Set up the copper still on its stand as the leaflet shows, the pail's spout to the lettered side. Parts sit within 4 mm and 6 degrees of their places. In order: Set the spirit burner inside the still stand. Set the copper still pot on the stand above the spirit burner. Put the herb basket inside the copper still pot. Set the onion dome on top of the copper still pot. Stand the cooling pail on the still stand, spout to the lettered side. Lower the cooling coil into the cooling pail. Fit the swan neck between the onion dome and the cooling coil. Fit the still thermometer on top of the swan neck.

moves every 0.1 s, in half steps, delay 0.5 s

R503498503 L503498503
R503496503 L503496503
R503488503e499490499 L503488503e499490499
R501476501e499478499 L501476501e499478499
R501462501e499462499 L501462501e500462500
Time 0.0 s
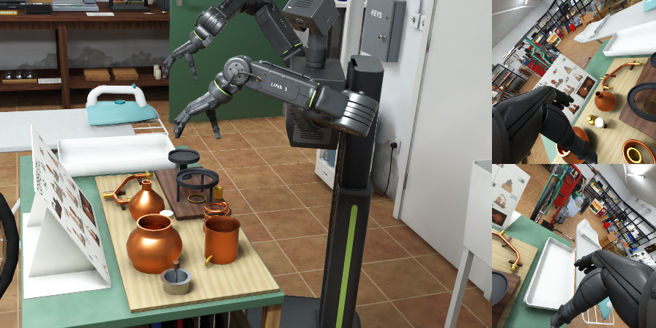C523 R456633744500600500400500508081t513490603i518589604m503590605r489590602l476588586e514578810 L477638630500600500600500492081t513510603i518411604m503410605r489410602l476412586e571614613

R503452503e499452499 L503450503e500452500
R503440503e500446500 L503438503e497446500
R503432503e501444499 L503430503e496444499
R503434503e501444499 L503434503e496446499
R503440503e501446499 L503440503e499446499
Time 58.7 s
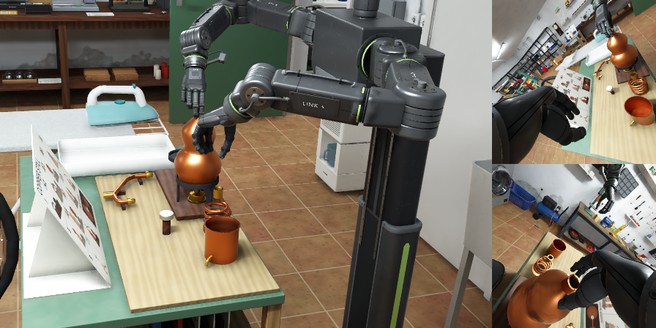C523 R475637672502600499505498400060t512504607i519579607m504575607r490545594l484533575e502578761 L489622563493600505579509439022t513478604i518443605m503443605r489443602l477441592e583585533

R502494502t500504502i499500500m500496500r500496500l500501500
R502476502i499500500r500496500
R502458498500502500500t500508501i500499500r500498500l500498501
R504448488500512500500t500512501i501494500m500494500r500494500l500494503e498474492
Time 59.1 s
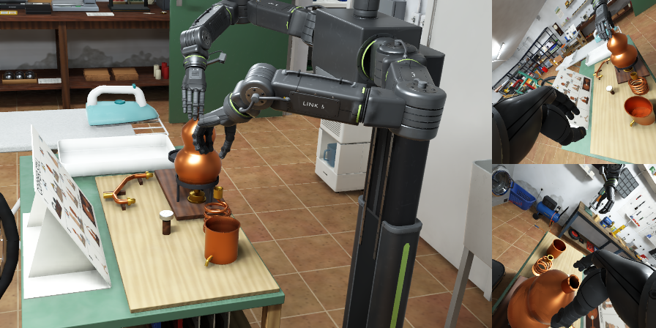C523 R475637672501600499505498400081t513490603i518586605m503589606r489589603l476583588e502578761 L490622563493600505579509439022t513478604i518443605m503443605r489443602l477441592e583585533

R507452472502522500500t500511500i501491500m500489500r500489500l500493503
R510470448506534500500t500509500m500489500r500488500l500493503
R513492425506540500500t500507500i500493499m500489500r500488500l500493502
R514510407506544500500t500509500i500491500m500488500r500488500l500489502
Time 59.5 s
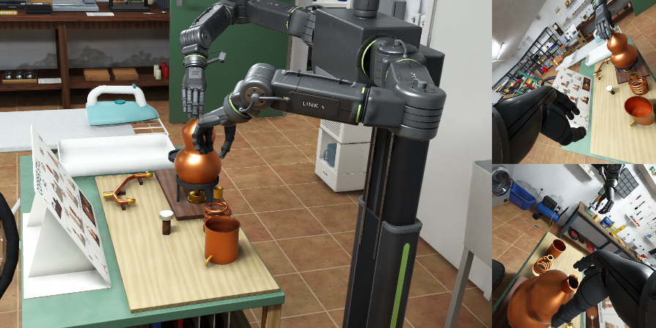C523 R475636672502600499505499400081t512492604i517585606m503587606r489587602l477586587e502577761 L489622563493600505579509439022t513478604i518443605m503443605r489443602l477441592e583585533

R518522395506546500500t500511500i500490500m500488500r500488500l500485501
R520532389506548500500t500510500i500489500m500488500r500488500l500487500
R520538385506548500500t500510499i500488499m500494499r500495500l500490500e443482364
R519544383506548498500t500503499i500493499m500494499r500495500e448496354
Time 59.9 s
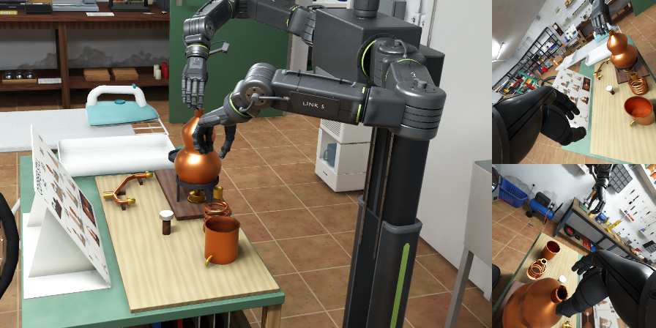C523 R475628668502600500494500400059t512505605i518576606m503577606r489576602l476579590e501573759 L490622563493600505579509439022t513478604i518443605m503443605r489443602l477441592e583585533

R519548381504546498500t500504500i500495500m500496500r500497500e456512350
R519554381504546498500t501502500i500499500m500499500e466528347
R520558385504548498500t501512497i499494498m500497499e478538349
R518562393504548498500t500502500i500498500m500499500e490544352
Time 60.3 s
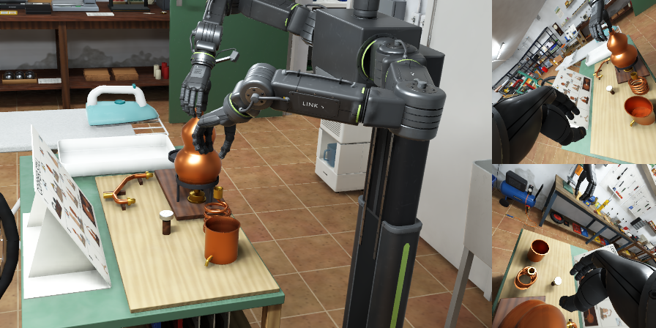C523 R477631652503600504469505405035t512516605i518565606m503563606r489562602l476563592e492567744 L489622563493600505579509439022t513478604i518443605m503443605r489443602l477441592e583585533

R516566401504548498500t501509498i500495499m500496499
R514572409504548498500t500495501i500503501m500501500
R515578417504548496500m500501501
R513586427504546496500
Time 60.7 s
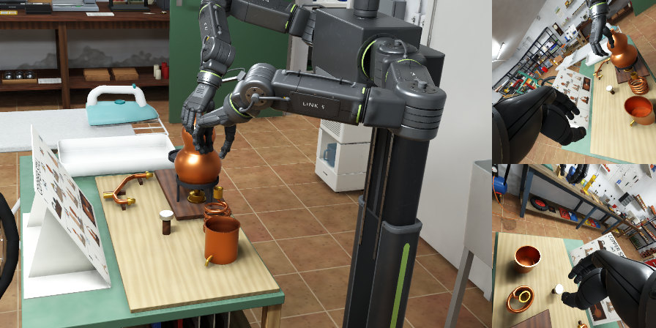C523 R480639632506600507445510417023t512521605i518557605m503557605r489557602l476558592e484567720 L490622563493600505579509439022t513478604i518443605m503443605r489443602l477441592e583585533

R512592438502546494500
R510600450502546494500
R509602462502546496500e538612440
R505598476502542496500e540624456
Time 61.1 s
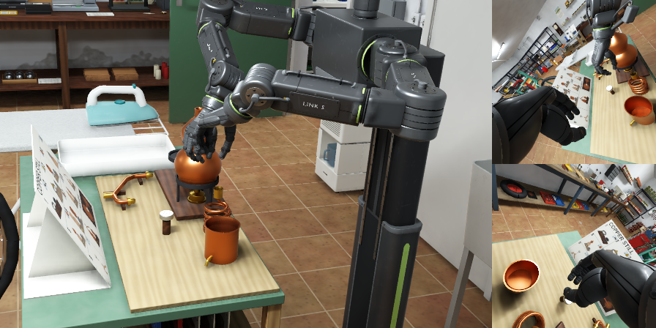C523 R482650615511599509425514435013t513528603i518553604m503555604r489557602l476558592e483575697 L490622562493600505579509439022t513478604i518443605m503443605r489443602l477441592e583585533

R504586490502536496500e537614477
R502560500e528578489
hold
hold
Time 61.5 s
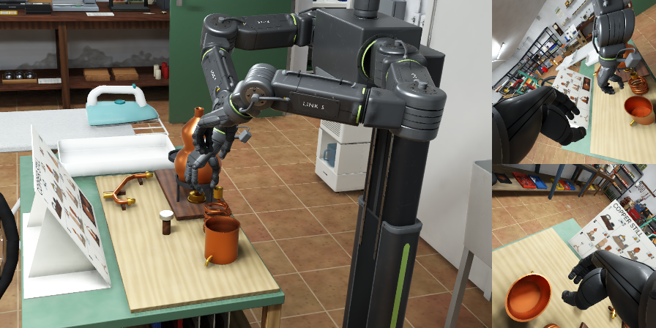C523 R484664603517598507411518458021t513523604i517556605m503557606r489557602l476558592e488587681 L490622562493600505579509439022t513478604i518443605m503443605r489443602l477441592e583585533

hold
hold
R502500504
hold
